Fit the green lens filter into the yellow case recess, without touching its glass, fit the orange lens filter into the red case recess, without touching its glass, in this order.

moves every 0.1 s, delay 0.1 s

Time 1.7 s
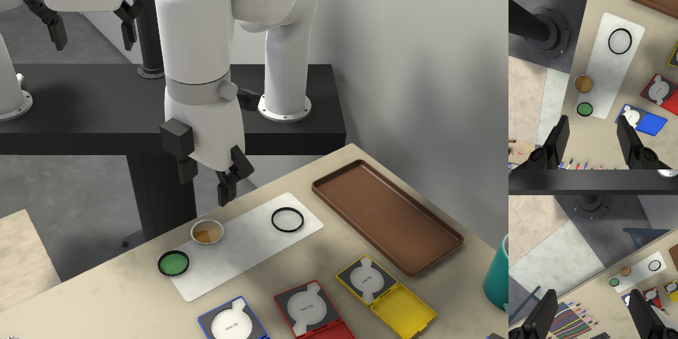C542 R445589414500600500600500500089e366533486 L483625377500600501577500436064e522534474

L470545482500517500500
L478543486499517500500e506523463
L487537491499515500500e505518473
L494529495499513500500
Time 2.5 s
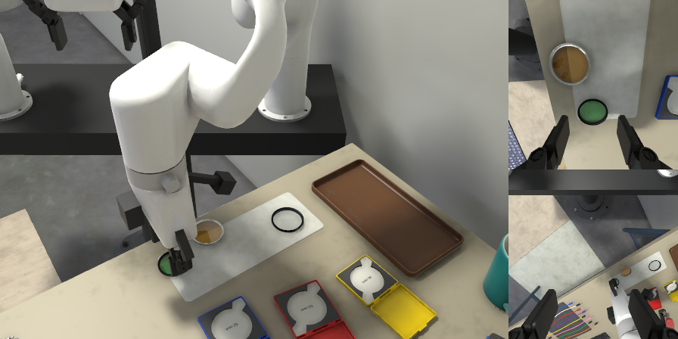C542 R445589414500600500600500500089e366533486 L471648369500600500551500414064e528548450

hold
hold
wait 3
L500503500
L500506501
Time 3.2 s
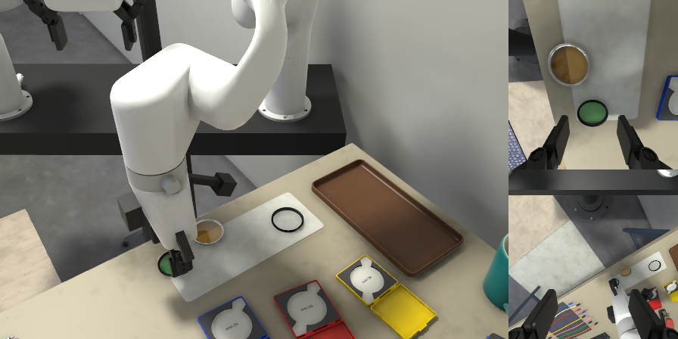C542 R445589414500600500600500500089e366533486 L471649369500600500551500414064e528548450

L500509501
L500510501
L500508500
L501507500
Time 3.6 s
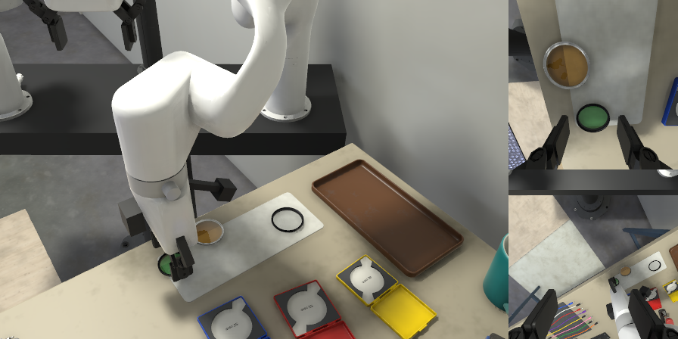C542 R445589414500600500600500500089e366533486 L470652370500600500551500414064e528549449

L501503499
L500502500
hold
hold
hold
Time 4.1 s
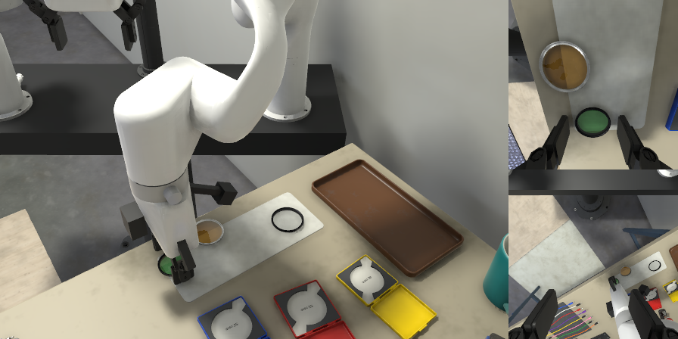C542 R445589414500600500600500500089e366533486 L471653370500600500551500414064e528549448

hold
hold
L500500500500500500481
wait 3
L501498499
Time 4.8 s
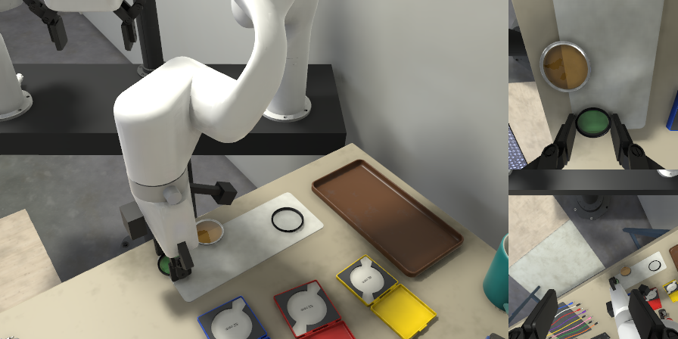C542 R445589414500600500600500500089e366533486 L470653370500600501551500414047e528549448

L503493500499498500500
L510488499499496500497
L520484498500494500500
L533485497501492500500e511492513
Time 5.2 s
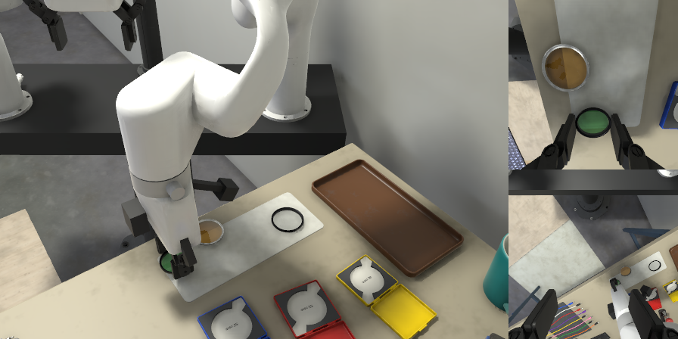C542 R445589414500600500600500500089e366533486 L472651369500600499553499415047e528548450

L545486495500490500500
L552489495500489500500
L555492495501490500500
L555494495501490500500
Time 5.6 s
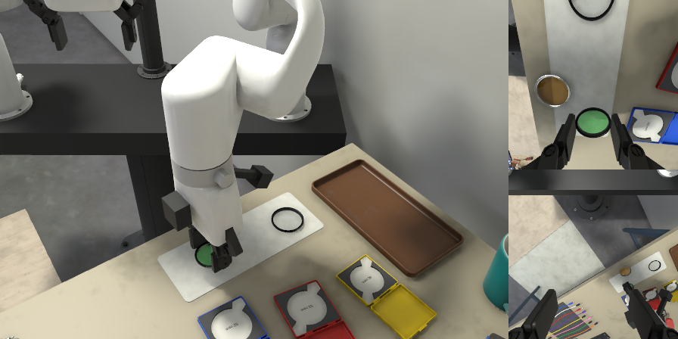C542 R445589414500600500600500500089e366533486 L488646368500600499563499423047e532544456

L557496494500490500500e513497510
L556498494500489500500e514499508
L555500494500490500500e514501505
L555502495501490500500
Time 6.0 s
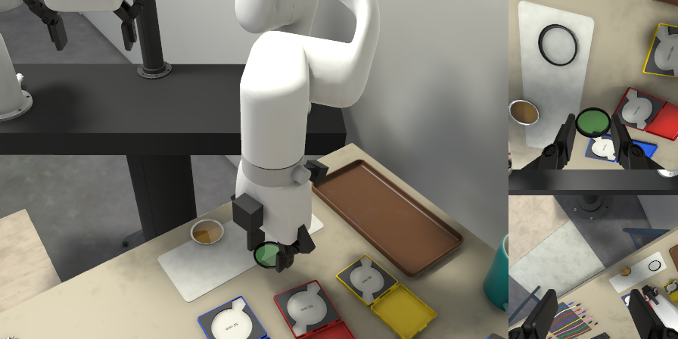C542 R445589414500600500600500500089e366533486 L510644366500600500573500432047e536542461

L556503494500490500500
L552506495500489500500
L544506496500490500500
L535507497500491500500
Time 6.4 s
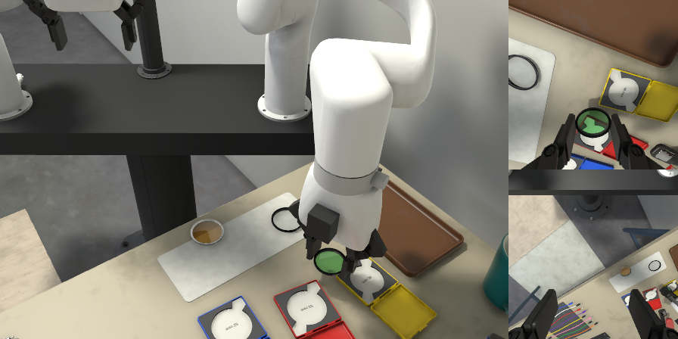C542 R445589414500600500600500500089e366533486 L531645363500600500582500443047e541543461

L526508497500492500500
L516509499500494500500e509505497
L508506498500496500500
L504503499
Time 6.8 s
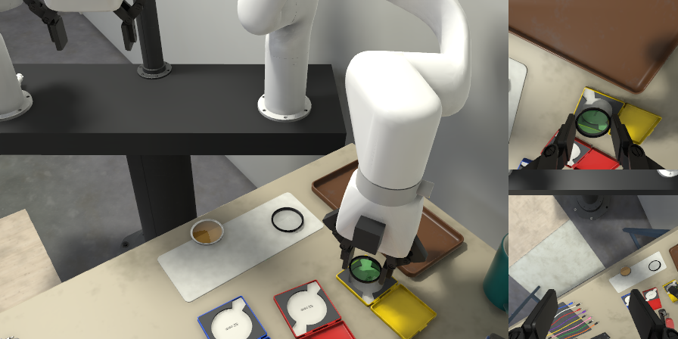C542 R445589414500600500600500500089e366533486 L542648362500600501588501452047e544545460

hold
hold
hold
hold
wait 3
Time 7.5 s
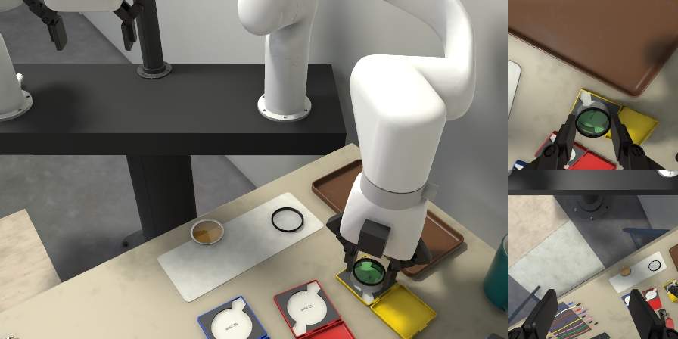C542 R445589414500600500600500500089e366533486 L543649362500600500589500454047e545546460

L500502500
L500504500
L499506500
L499506500
L499505499
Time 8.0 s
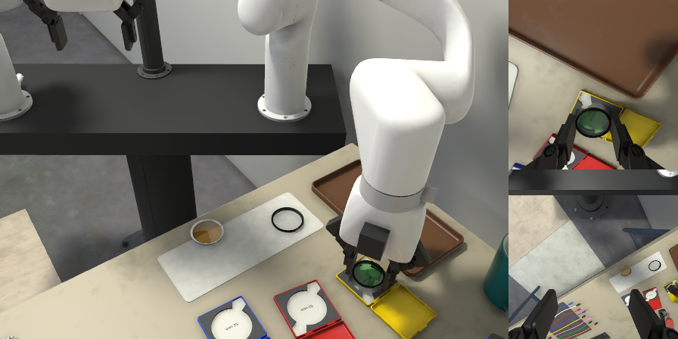C542 R445589414500600500600500500089e366533486 L543651362500600500589500454047e545546459

L500505500
L501504500
L501503500
hold
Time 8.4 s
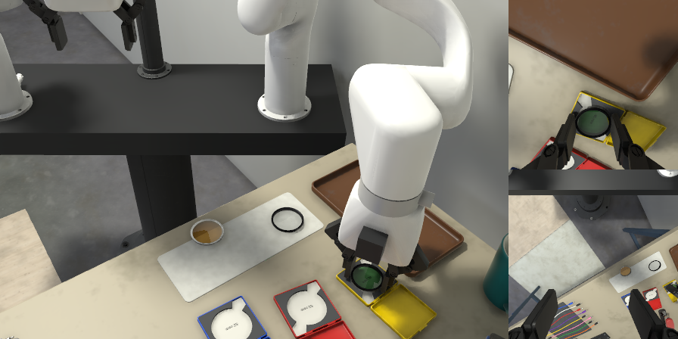C542 R445589414500600500600500500089e366533486 L543652362500600500589500454047e546547459

L500501500
hold
hold
L500501500500500500510
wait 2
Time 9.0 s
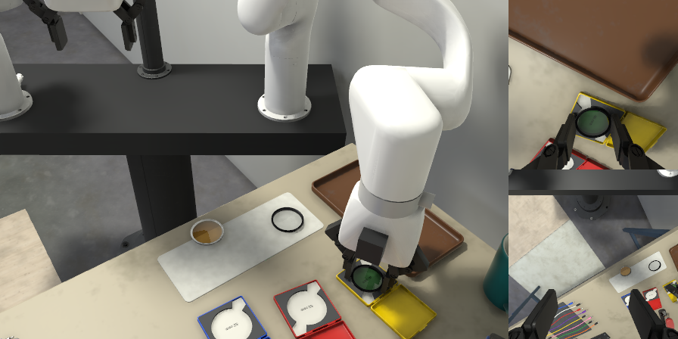C542 R445589414500600500600500500089e366533486 L543653362500600500589500454049e546547458

hold
L498496501
L495490502500502500500
L487484504499504500500
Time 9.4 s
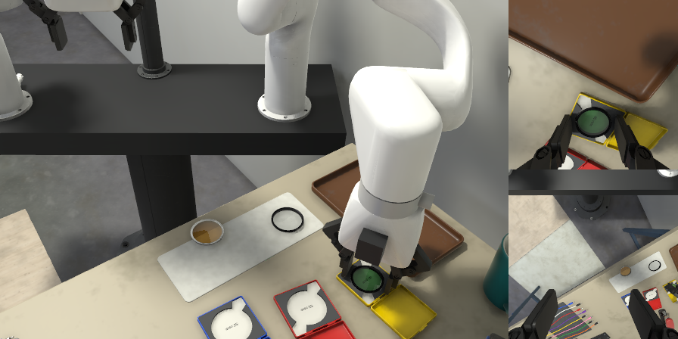C542 R445589414500600500600500500089e366533486 L543653362500600500589500454057e546547459

L477483508500506500500
L464484513500508500513
L454486516500509500500
L449490520500510500500e482488514
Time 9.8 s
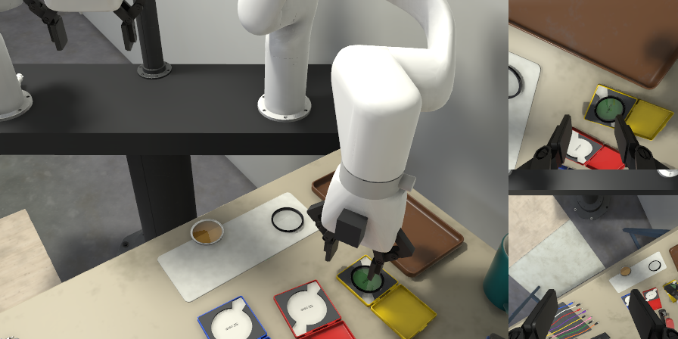C542 R445589414500600500600500500089e366533486 L535646365500600500585500447060e541543463

L448494520500510500500e484490512
L449497520501510500500
L447499520501510500500
L446501520500510500500
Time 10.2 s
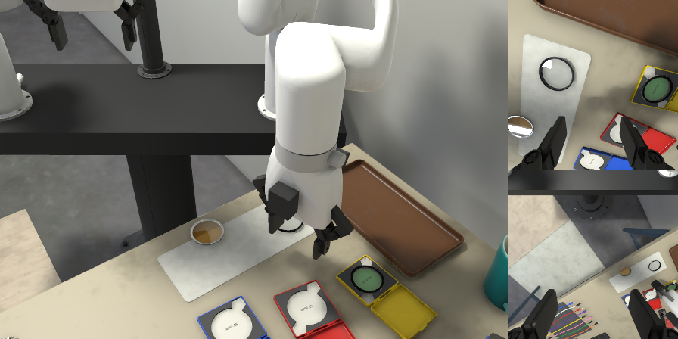C542 R445589414500600500600500500089e366533486 L515643373500600500577500436070e534538468

L447504521500509500500
L450505518500510500500
L458507516500510500500e495501497
L467508512500509501500
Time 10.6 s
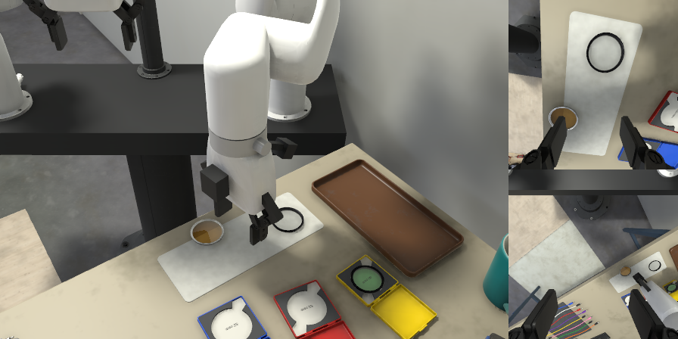C542 R445589414500600500600500500089e366533486 L494645381500600500568500427070e528537470

L476509509500507501500
L484508505500505500500
L491507503500504500500
hold
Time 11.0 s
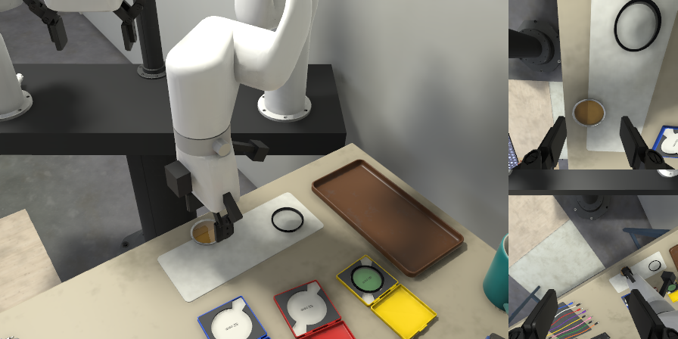C542 R445589414500600500600500500089e366533486 L483648385500600500560500420070e527537468

L501503500
hold
L500500500
hold
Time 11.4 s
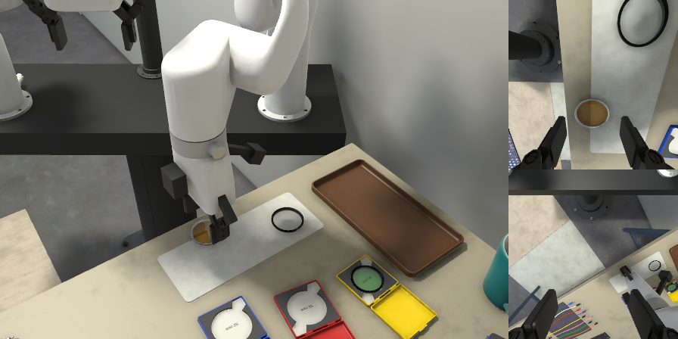C542 R445589414500600500600500500089e366533486 L482649385500600500558500419070e528538467

hold
hold
hold
L500505500
L500510501
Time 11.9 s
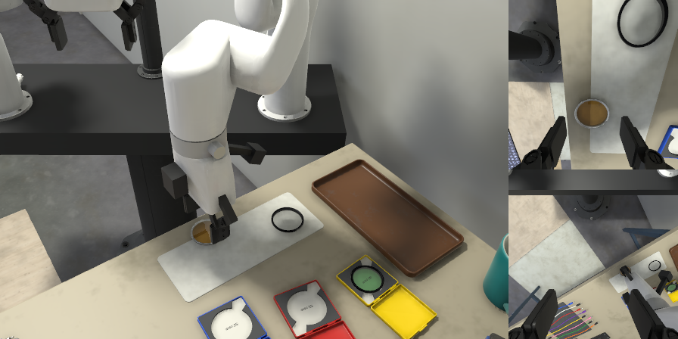C542 R445589414500600500600500500089e366533486 L483649385500600500559500419070e528538467

L500512501
L500509500
L499506500
L500504500
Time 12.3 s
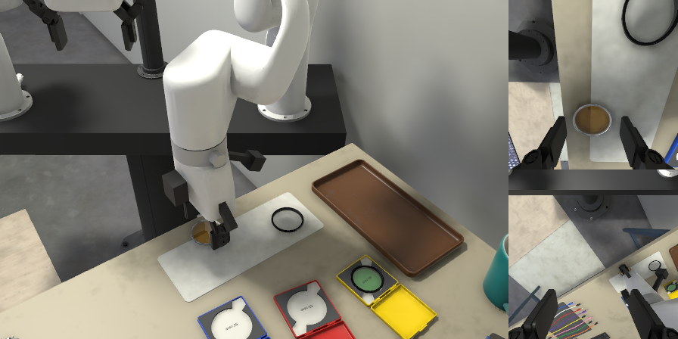C542 R445589414500600500600500500089e366533486 L482653385500600500558500419070e528539465

L500502500
hold
hold
hold
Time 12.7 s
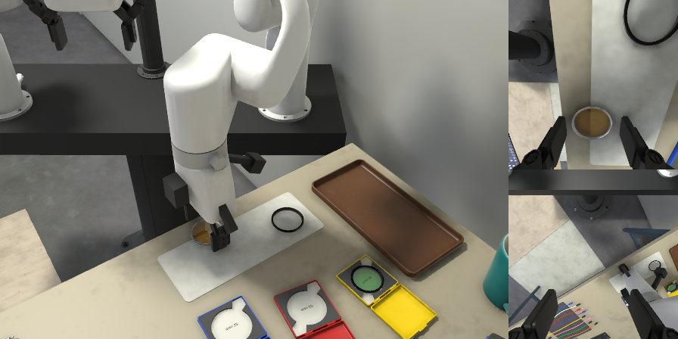C542 R445589414500600500600500500089e366533486 L482654385500600500559500419070e529539464

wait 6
L500500500500500500480
hold
hold
hold
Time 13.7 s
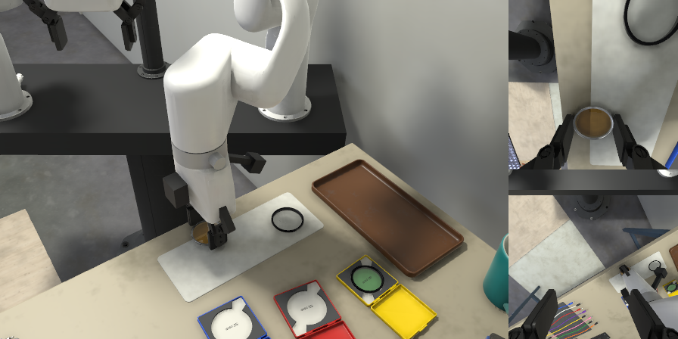C542 R445589414500600500600500500089e366533486 L482654385500600500559500419053e529539464

hold
L501496499500499500500
L503490497500498500500
L510483490500496500500
L519481483500495500500
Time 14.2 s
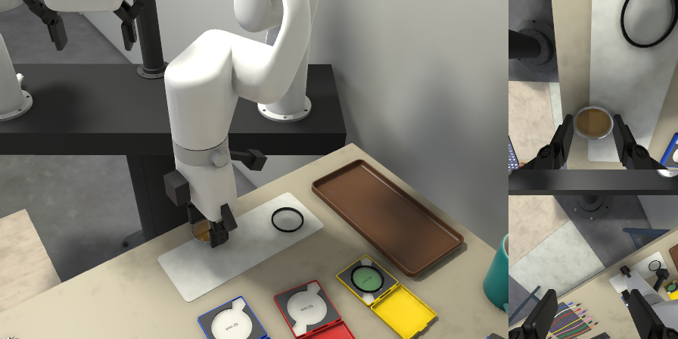C542 R445589414500600500600500500089e366533486 L483651384500600500560500420053e528539465

L530483473500493500500
L537486466500493500500e515508489
L540491462500493500500
L542495461500493500500
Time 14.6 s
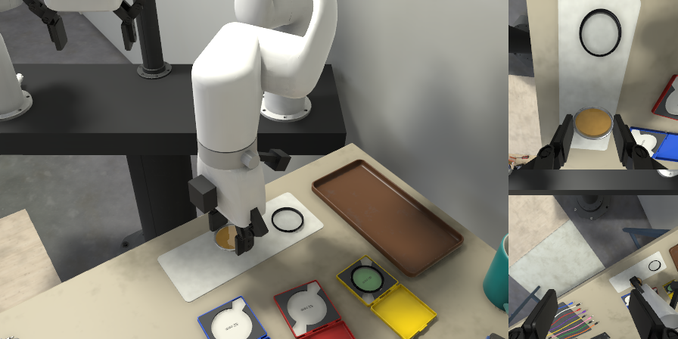C542 R445589414500600500600500500089e366533486 L495645374500600500567500425053e531539464

L541498461500493500500
L540502462501493500500
L537506467500492500500
L529508472500493500500
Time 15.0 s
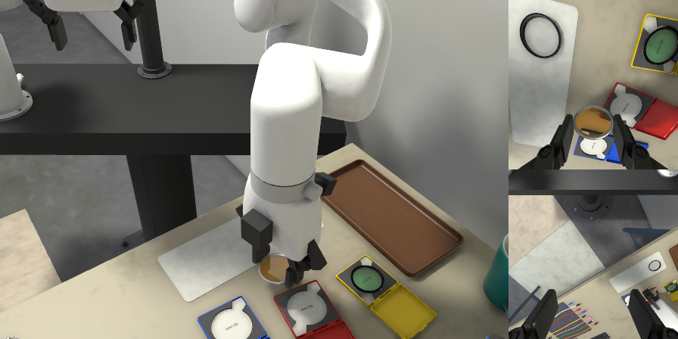C542 R445589414500600500600500500089e366533486 L511645358499600501574501432053e537546456

L522509479499494499500e509515485
L515509485500495499500
L509508493
L504506496499498500500
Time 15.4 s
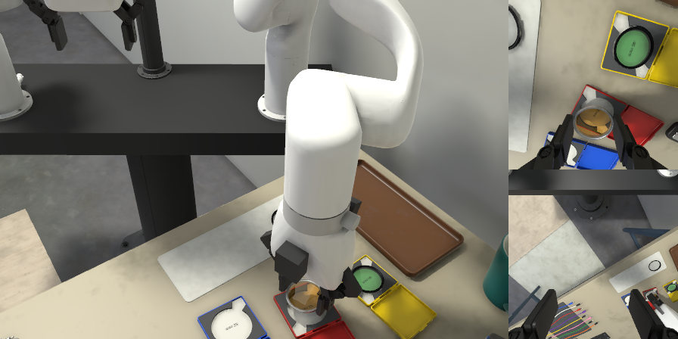C542 R445589414500600500600500500089e366533486 L519648351500600501579500439053e541552449

hold
L500502500
hold
hold
hold
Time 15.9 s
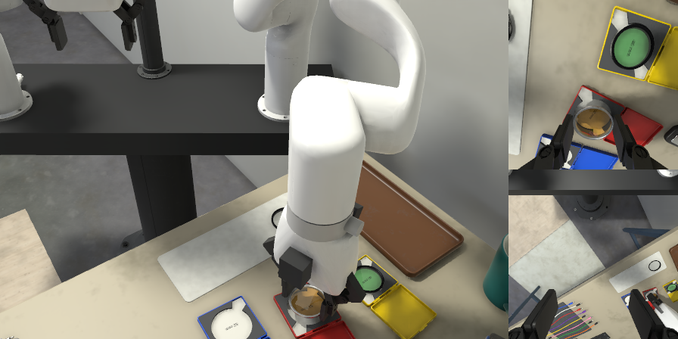C542 R445589414500600500600500500089e366533486 L520649350500600500580500440053e541553449

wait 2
L500501500
L500503500
L500505500
L499506500
L499506500
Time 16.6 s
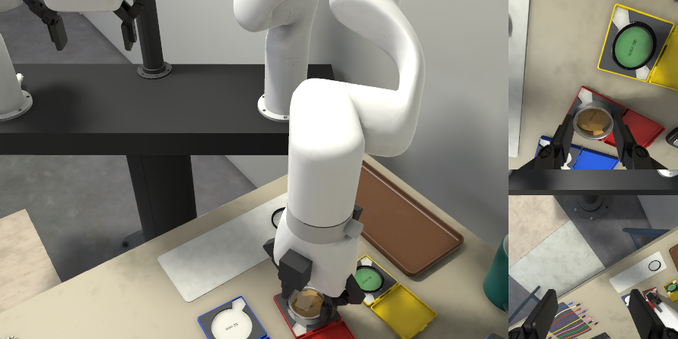C542 R445589414500600500600500500089e366533486 L520651350500600500580500440053e541553448

L499506500
L500505500
L500503500
hold
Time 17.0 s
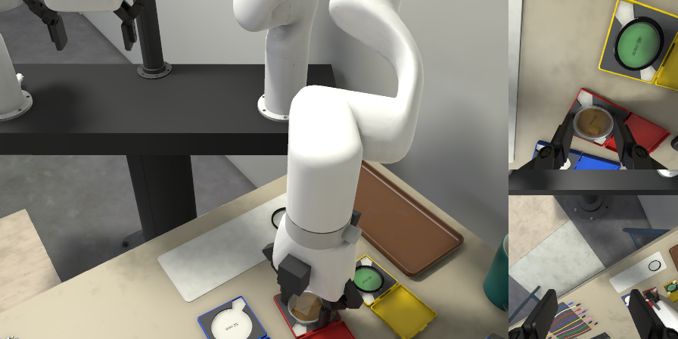C542 R445589414500600500600500500089e366533486 L520653350500600500580500440053e541554448

hold
hold
hold
L500501500500500500510
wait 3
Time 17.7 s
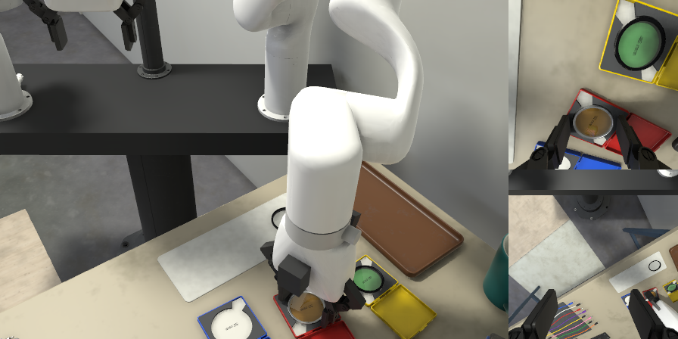C542 R445589414500600500600500500089e366533486 L520653350500600500580500440063e541554447

L500496500
L500490501
L501480502500500500508
L501471505
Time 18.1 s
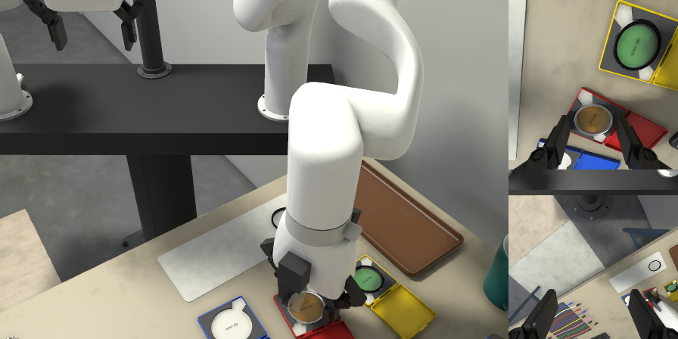C542 R445589414500600500600500500089e366533486 L520651350500600500580500440063e541553448

L503462510500500500517
L504454517e496479526
L505457521501500500526
L506464521
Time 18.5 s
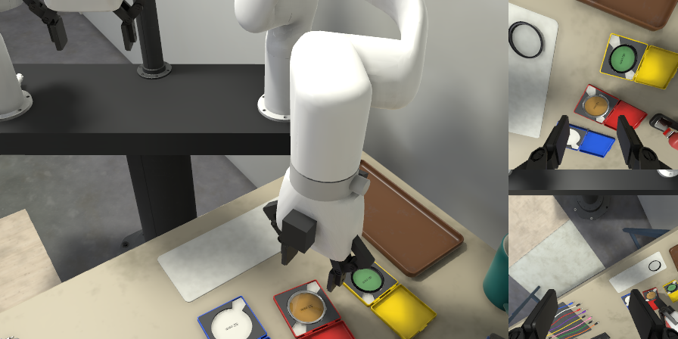C542 R445589414500600500600500500089e366533486 L521635355500600499580499439065e539547455

R500500500 L504475518
L503483512
L502492508
hold
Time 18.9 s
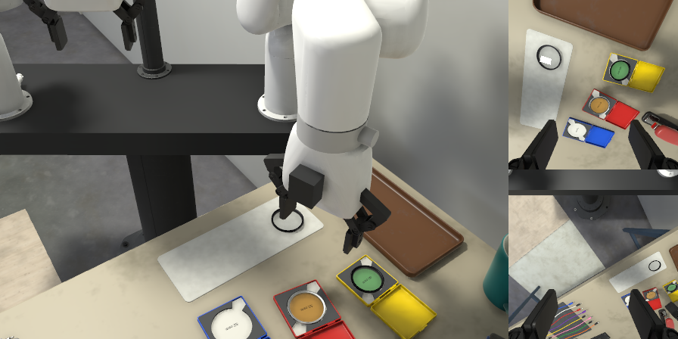C542 R445589414500600500600500500089e366533486 L522626361500600500580500439089e536541464

hold
hold
hold
hold
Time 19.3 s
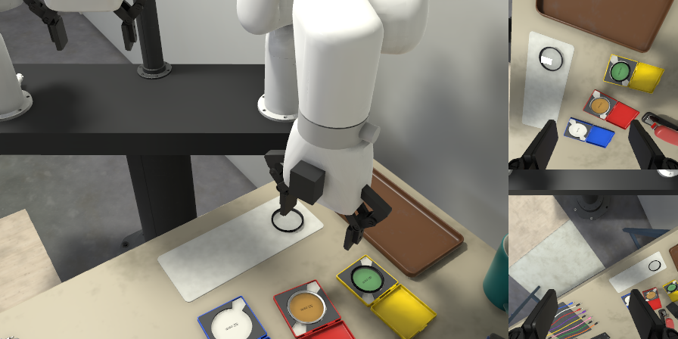C542 R445589414500600500600500500089e366533486 L523626362500600500580500440089e536540465

hold
hold
hold
hold
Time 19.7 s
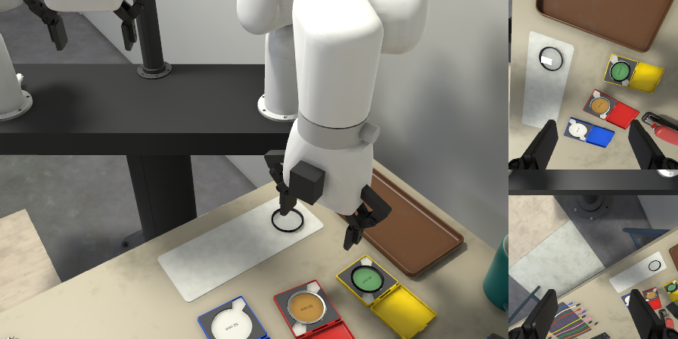C542 R445589414500600500600500500089e366533486 L522626362500600500580500439089e536540465

hold
hold
hold
hold
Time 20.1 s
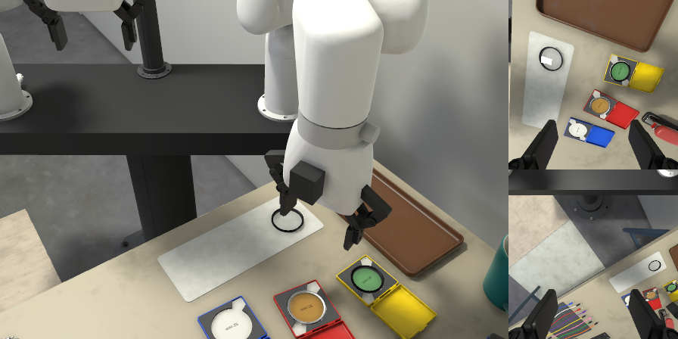C542 R445589414500600500600500500089e366533486 L522626361500600500580500439089e536540465

done
